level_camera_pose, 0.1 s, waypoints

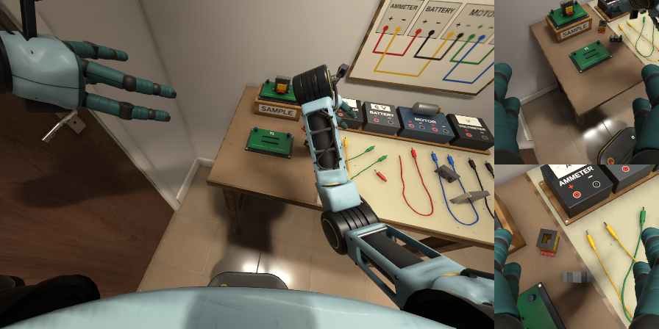R 248 386 463, 51 69 51, 70 0 -71, 112, tips 19 -66 131, 19 66 131, -19 66 131, -19 -66 131. L -168 175 270, 54 57 62, 73 4 -68, 112, tips 19 66 131, 19 -66 131, -19 -66 131, -19 66 131. Base. Camera 556, 0 83 56, 100 0 0
R562596366551569551570500429112t500500500i500500500m500500500r500500500 L458544318554557562573504432112t500500500i500500500m500500500r500500500 B500500500

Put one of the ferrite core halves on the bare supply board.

R562608366552569551571500429088t500516500i500485500m500485500r500515500
